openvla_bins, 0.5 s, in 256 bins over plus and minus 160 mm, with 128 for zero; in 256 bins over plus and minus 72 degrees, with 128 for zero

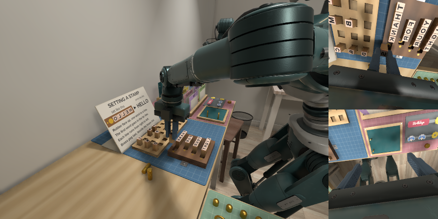R 275 -179 786, 1 91 40, 38 -38 84, 110. L 26 89 565, 1 91 40, 86 20 -47, 15. Base. Camera 387, -1 -91 -40

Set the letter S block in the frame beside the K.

128 128 128 128 128 128 255 140 140 131 128 127 128 0 128 128 128
